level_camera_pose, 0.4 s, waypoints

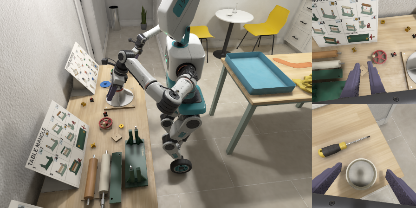R -204 906 1491, -36 92 16, 42 0 91, 116. L -246 680 759, -43 90 -8, -18 0 98, 19. Base. Camera 1791, 1 69 72, 100 -1 0
R449726623464592516542500591116 L438670440457590492482500598019 B500500500

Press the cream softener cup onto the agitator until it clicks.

R449741621465592517543500590116 L438670440457590492482501598019
